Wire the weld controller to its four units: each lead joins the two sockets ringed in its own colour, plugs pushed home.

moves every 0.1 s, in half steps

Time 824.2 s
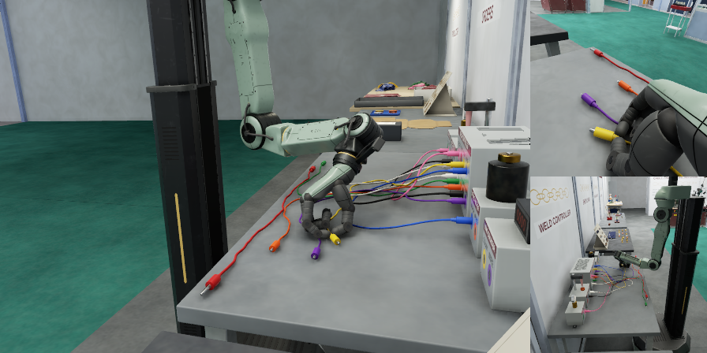C515 R531592461509589455401503487000t522544628i525565630m508553588r486548579e498548558

R502492500500498500500m500500496
R504480497m500500496r500500496
R508466490500494498500t501505498i501496498m500500496
R512460481500486498500t501503499i501497499m500500496r500500497
R523468465502476498500m500500496r500501497
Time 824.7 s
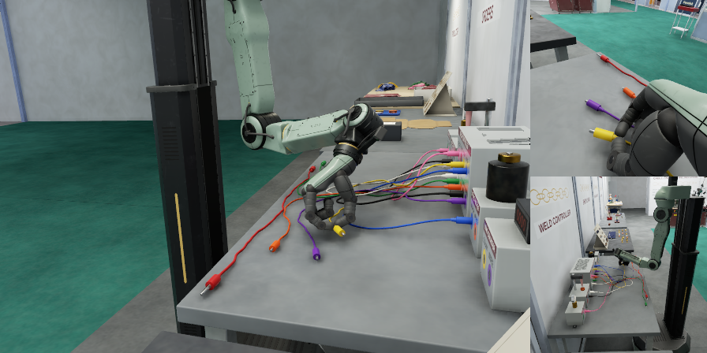C515 R533586459512589456402504481000t522544629i525564631m508552582r487548574e498548557

R533480450504468497500m500501498
R539486443502464498500t500504498i500497498
R541486440502464498500t500505498i500496498r500501499
R542482438502462498500i500495497m500500499r500501498
R544480436502462498500t501506497i501495497m500500498
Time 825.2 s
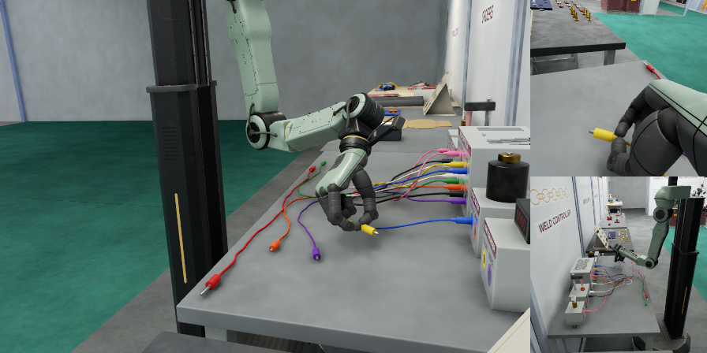C515 R544581444527590466414507450000t522544629i525564631m508553580r486550571e503547550

R548484435501462496500t501507497m500501497r500501498
R550492435503462495500i501494497r500501498
R548498435504462497500m500501498
R546504435504462497500
R541508442502464498500
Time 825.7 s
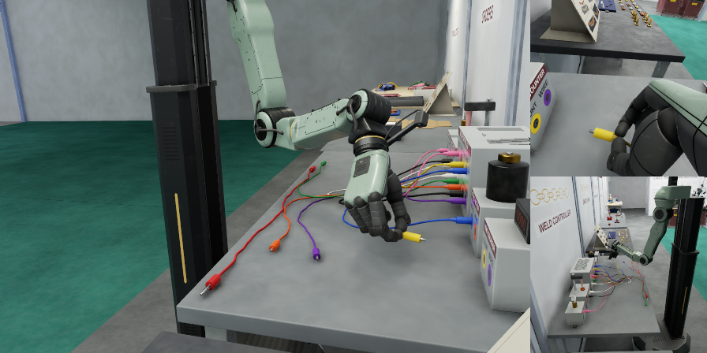C515 R558580427539590481437511423000t522545629i525564631m508554576r486551568e508543536

R536510448502464498500
R537514451502468498500
R542516457502474498500
R541514469502484498500
R533510483502492500500
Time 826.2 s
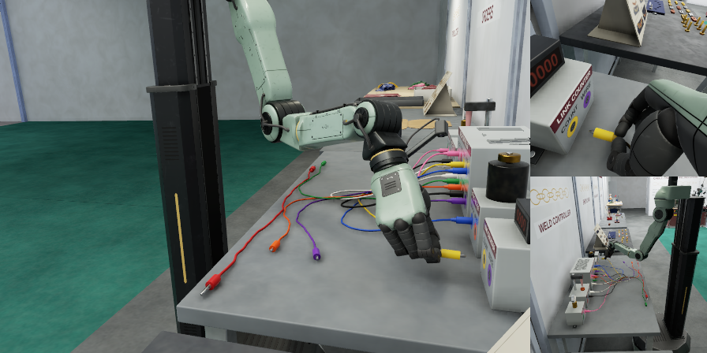C515 R568583415544590494459514410000t522545629i525564631m508554576r486551568e513537524

R519506494
Rt501506497r500501499
R500498500498500498500t501504498i501496498
R500498500i501497498m500499502r500499501
Rm500499503r500498503
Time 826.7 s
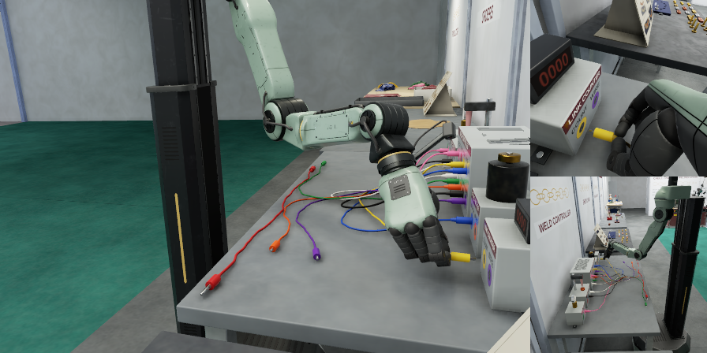C515 R571584414544590495461514409000t522544629i525564631m508554576r486552567e514536522

R502500500m500499503
R507498496r500500502
R513496493500498500500r500500501
R515498493
R515500495
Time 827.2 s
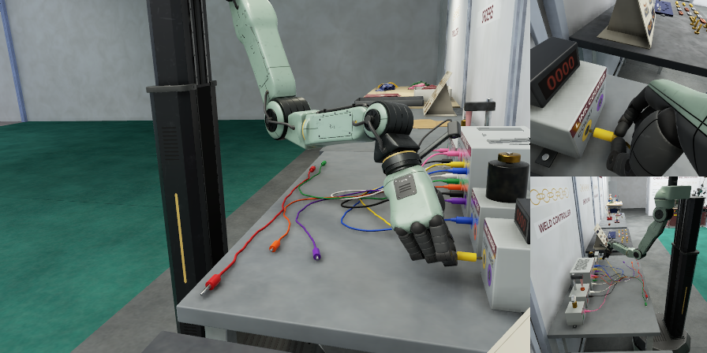C515 R573584413544590495462514409000t522544629i525564631m508553579r486550571e515535521

R513502495
R513502495i500496498
R514500497t501505498i501495498r500500499
R516498497t501506497m500500498r500501498
R518498496t501507497i501494497
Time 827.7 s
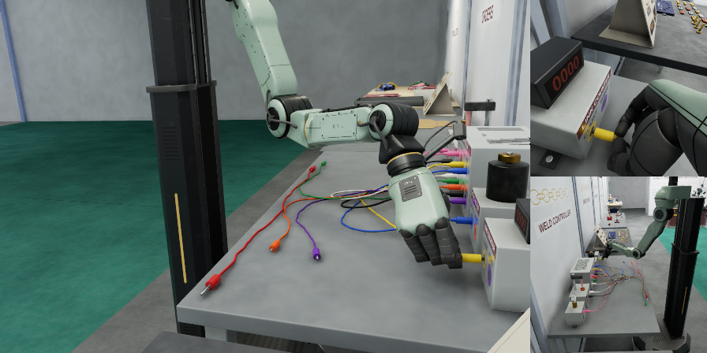C515 R575584412544590495461514409000t522545629i525564631m508553579r486550570e516534520

R522496497i501493497m500501497r500501498
R524494497t502508496
R524496499500498500500
R522496499
R520496500
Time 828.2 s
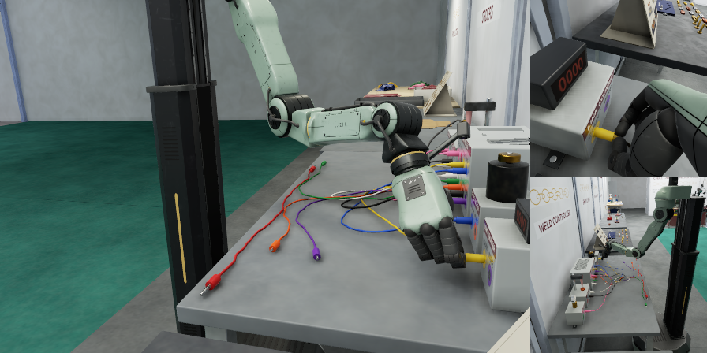C515 R576584412544590495461514409000t521545629i525565631m508554576r486551568e517534519

R516498499
R510500498
hold
R510500498
hold
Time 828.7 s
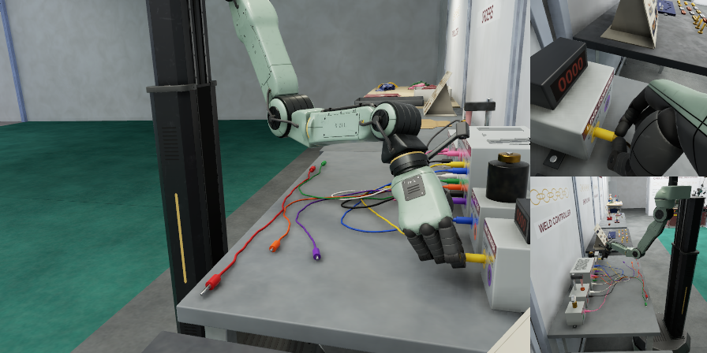C515 R576584412544590495462514409000t522545629i525565631m508554576r486551568e517534519

hold
R506500501t501506497i501494497m500500501
R502500502t501500498i500501498m500499505r500498505
R500502502t501493500i499509499m499499510r500499506
Rt501490501i499511500m499498510r500497509
Rt500491501i498511501m500499507r500498508
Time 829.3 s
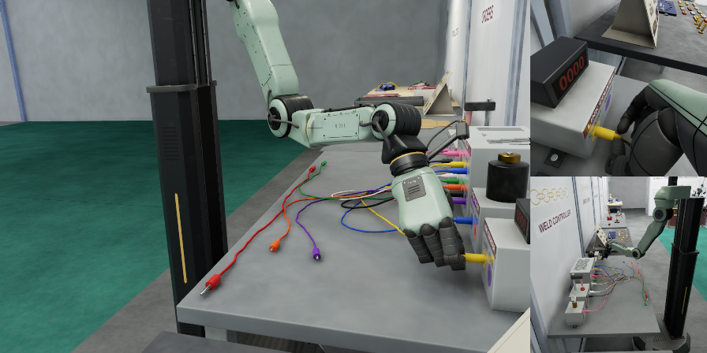C515 R576584412544589495462514409006t522538629i524574630m508552586r487549576e517534520

R498498498i499505500m500499504r500499506
R498498498t500499500m500500503
R491490504500502500500
R482480512500504500500m500501501
R466476523500512500500
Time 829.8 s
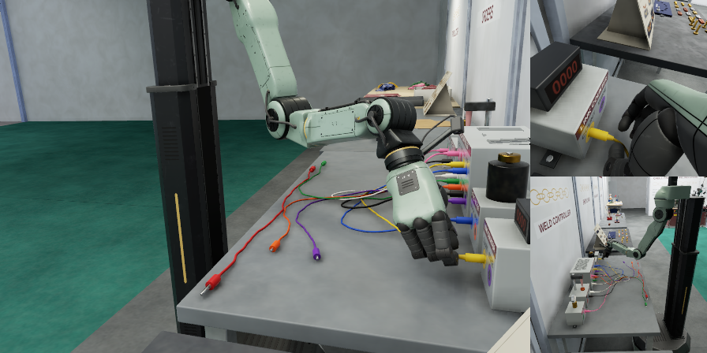C515 R573581414544589494460514410010t522536629i523577630m508552590r486548580e516535521

R452478533498522500500
R447492542498528502500
R446504546498534502500
R445508550496536501500
R441508551496536503500
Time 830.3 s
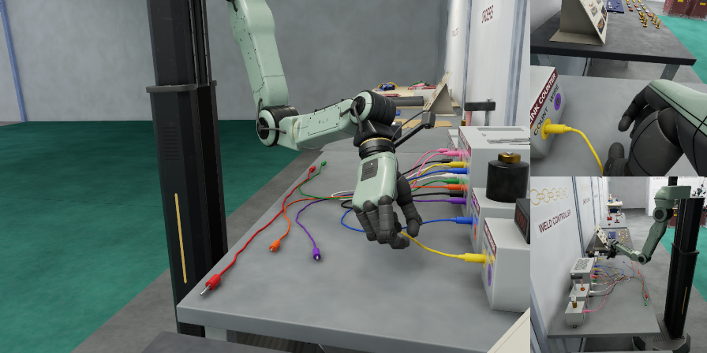C515 R558580425540589479435511425010t522536629i523577630m508552590r486548580e510542534

R438506554498536502500
R438502556498536502500
R436504556498536502500
R436506554498538502500
R440506553497538505500
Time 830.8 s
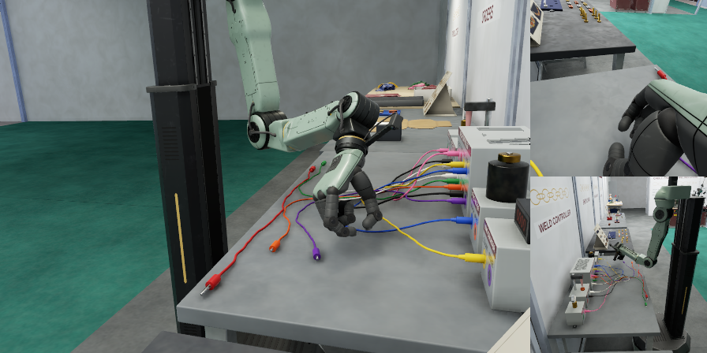C515 R540581440528589465413508452010t522536629i523577630m508552590r486548580e503546547

R442508553497536505500
R442508553499536504500
R442506553499536504500
R444504553499536504500
R449506547499532504500
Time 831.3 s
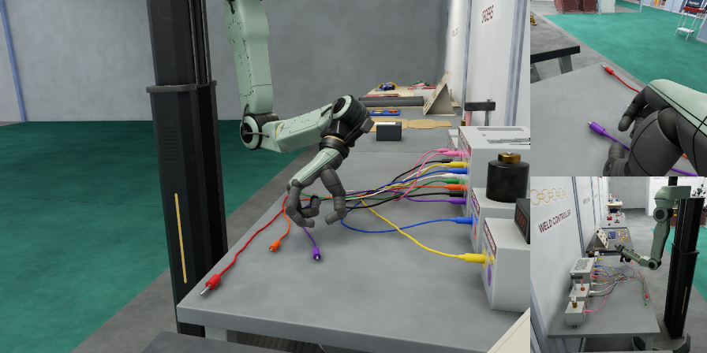C515 R524582454512589456402504483010t522536629i523577630m508552590r486548580e498548556

R463512528500524502500
R478518511500516502500
R490512502
hold
hold
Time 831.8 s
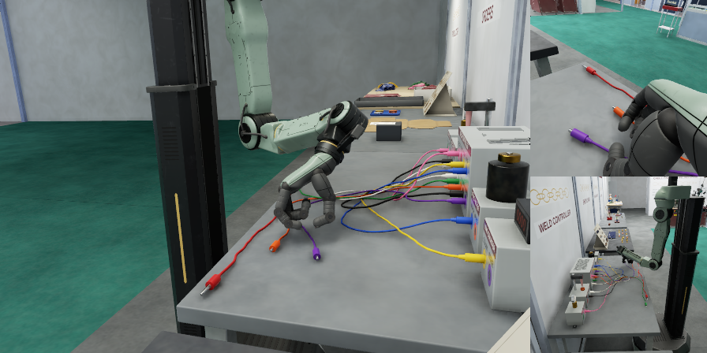C515 R519584456507589455400503492010t522536629i523577630m508552590r486548580e496548558

hold
R501502485500498500500
R504504469500494500500
R507510454502488500500
R510516449502486500500
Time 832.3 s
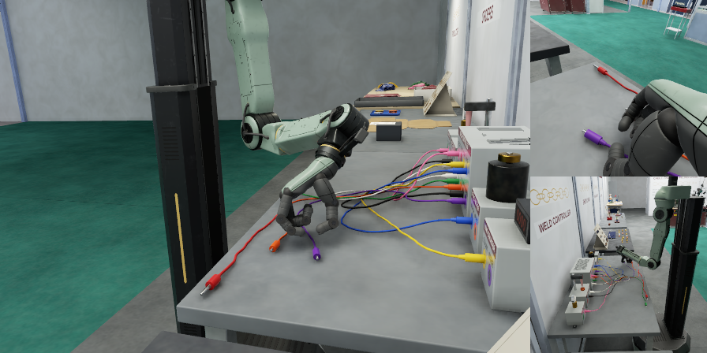C515 R520586449509589456401504486010t522536629i523577630m508552590r486548580e498548555

R507524464500490500500
R503530483
R501526496
R500518500
R498512502
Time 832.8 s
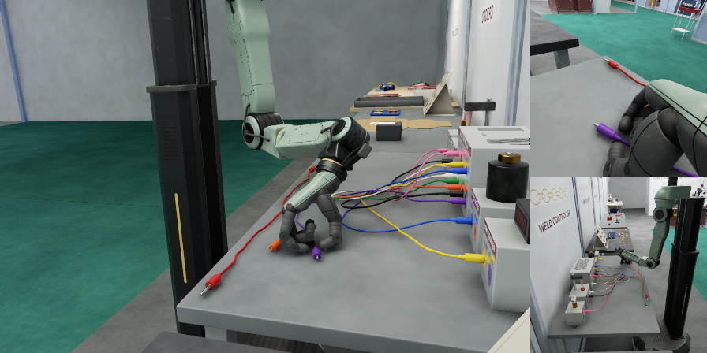C515 R521592445511589456401503483010t522536629i523577630m508552590r486548580e499547552

R500504500
hold
Ri500499501
Rt500501499i500499500r500500499
Rt500504498i501497499m500500497r500500497
R500500500t500506497i501495498m500499496r500500496
R500492500500498500500m500500496
R502478498i500496499m500500496r500500497
